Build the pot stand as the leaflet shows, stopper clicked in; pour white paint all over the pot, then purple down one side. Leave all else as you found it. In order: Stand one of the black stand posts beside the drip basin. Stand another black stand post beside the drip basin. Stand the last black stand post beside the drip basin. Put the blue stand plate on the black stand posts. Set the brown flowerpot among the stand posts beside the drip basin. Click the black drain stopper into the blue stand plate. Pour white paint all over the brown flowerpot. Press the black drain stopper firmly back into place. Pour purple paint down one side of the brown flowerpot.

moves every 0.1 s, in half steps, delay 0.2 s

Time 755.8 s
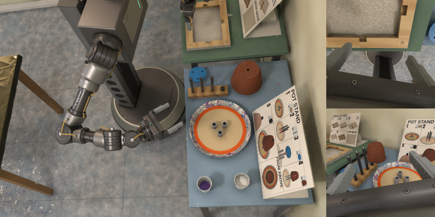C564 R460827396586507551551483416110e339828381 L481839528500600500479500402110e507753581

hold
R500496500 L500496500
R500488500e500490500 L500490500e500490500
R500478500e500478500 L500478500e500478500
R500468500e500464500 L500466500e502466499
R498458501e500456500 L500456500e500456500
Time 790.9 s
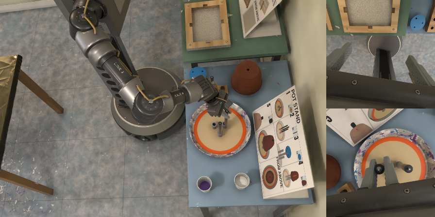C564 R518846398544588481461500408015e443758374 L481787529500600500479500402110e507701581

R500508500
R502508499
hold
R501506497
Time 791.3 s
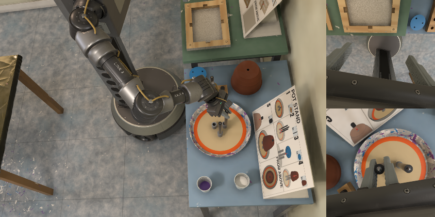C564 R518846398544588481461500408015e443758374 L481787529500600500479500402110e507701581

R499506498
R499508496
R497508499
R496506501
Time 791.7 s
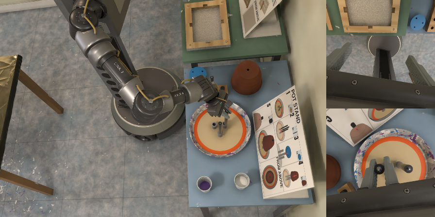C564 R518846398544588482461500408015e443758374 L481787529500600500479500402110e507701581

hold
hold
R501508502
R503508501
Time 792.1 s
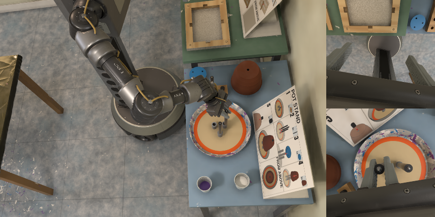C564 R518846398545587481461500408015e443758374 L481787529500600500479500402110e507701581

hold
R503506503
R504506500
R504508499
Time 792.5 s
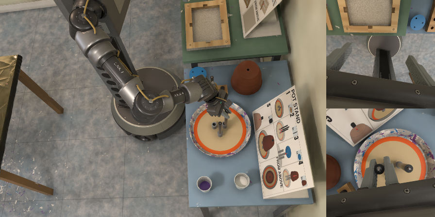C564 R518846398544588481461500408015e443758374 L481787529500600500479500402110e507701581

R504508499
R504506499
R503506497
R502506495
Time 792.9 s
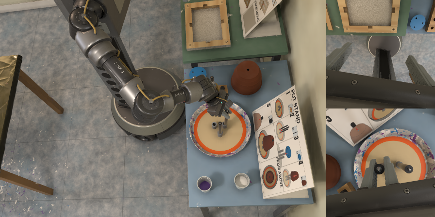C564 R518846398544588481461500408015e444758374 L481787529500600500479500402110e507701581

R500506494
hold
R497506497
R494508496
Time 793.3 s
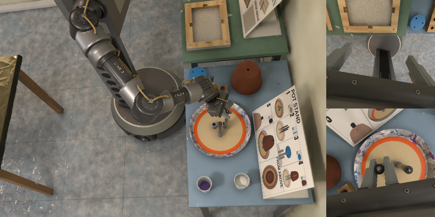C564 R518846398544588482461501408015e443758374 L481787529500600500479500402110e507701581

hold
R495508498
R493508499
hold
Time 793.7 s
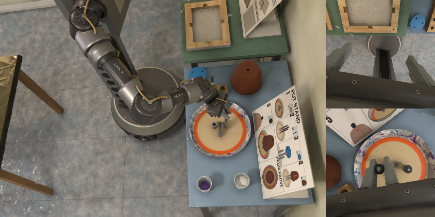C564 R518846398545587482461501408015e442758373 L481787529500600500479500402110e507701581

R494508500
R494508502
R493508503
R494508502
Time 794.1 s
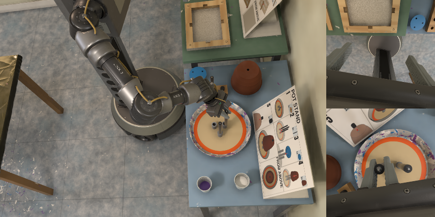C564 R518846398546587481461501408015e442759373 L481787529500600500479500402110e507701581

R499508503
R501508504
hold
R501508504
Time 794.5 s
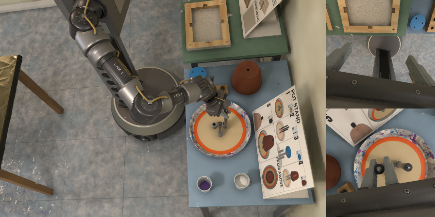C564 R517846398545587481461500408015e443759374 L481787529500600500479500402110e507701581

R504508505
R506508504
R505508502
R507506501
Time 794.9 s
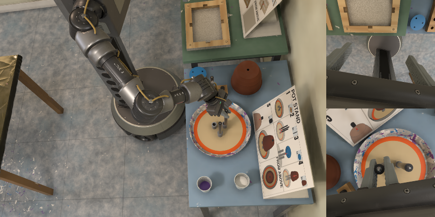C564 R518846398544588480461499408015e444759374 L481787529500600500479500402110e507701581

hold
R507506501
R503506497
R502506495
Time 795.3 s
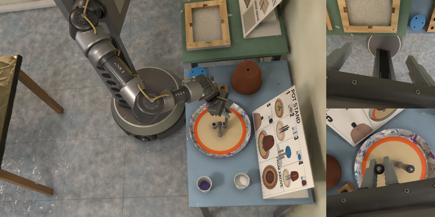C564 R519846399544588481461499408015e444759375 L481787529500600500479500402110e507701581

R500506494
R500506494
R501508491
R498508490
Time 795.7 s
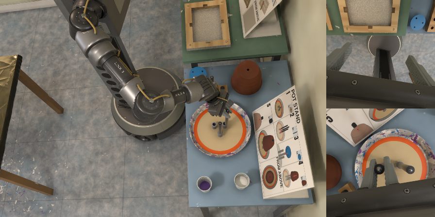C564 R519846398544588482461501408015e443759374 L481787529500600500479500402110e507701581

hold
R497506493
R495508493
R493508492
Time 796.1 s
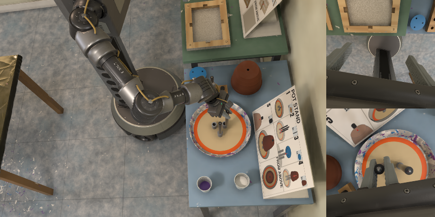C564 R519846398545588482462501408015e443759374 L481787529500600500479500402110e507701581

hold
R493508494
R492508497
R490508497
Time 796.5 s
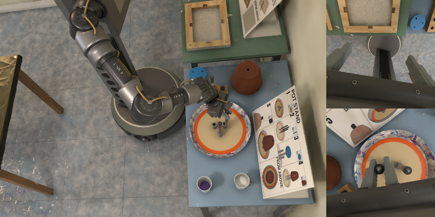C564 R518846397546587482461501408015e442759373 L481787529500600500479500402110e507701581

hold
R491508499
R494510500
R494510502
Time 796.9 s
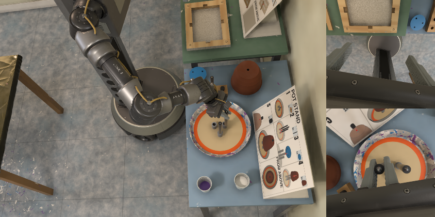C564 R518846397546587482461501408015e441759373 L481787529500600500479500402110e507701581

R494508502
R495508504
hold
R498508505
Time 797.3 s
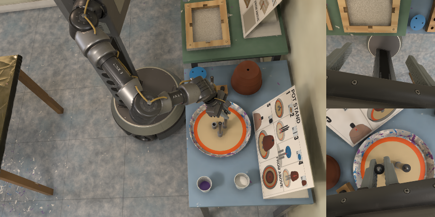C564 R517846397546587481461500408015e442759373 L481787529500600500479500402110e507701581

R496508506
R497508508
R499508507
R502508506
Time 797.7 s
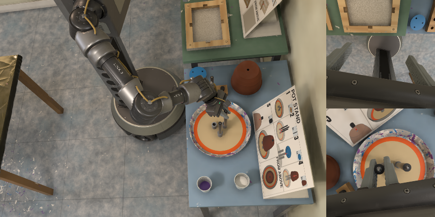C564 R517846398545587480461499408015e442759373 L481787529500600500479500402110e507701581

R503508507
hold
R503506507
R504506505
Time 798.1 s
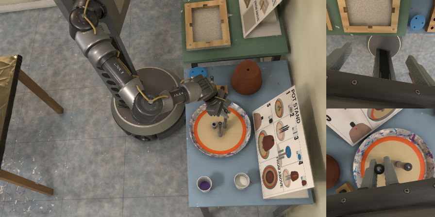C564 R517846399544587480461499408015e443759374 L481787529500600500479500402110e507701581

R505506507
R507508506
R507506506
R508506503
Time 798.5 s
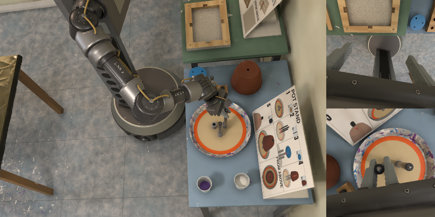C564 R517846399544588480461498408015e444759375 L481787528500600500479500402110e507701581

R509506505
R509506505
R506506498
R503506497
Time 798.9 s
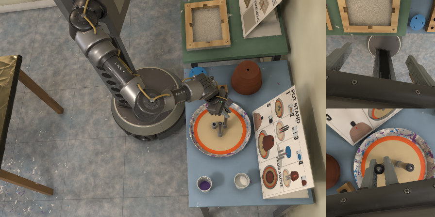C564 R519846399544588481461499408015e444759375 L481787529500600500479500402110e507701581

R501506493
R499506492
R499506492
R500508489
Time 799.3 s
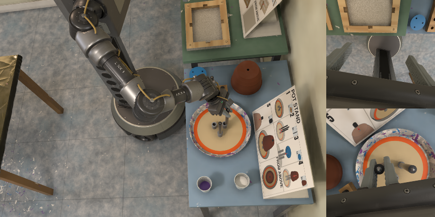C564 R519846399544588482461501408015e444759374 L481787529500600500479500402110e507701581

hold
R498506490
R499508492
hold
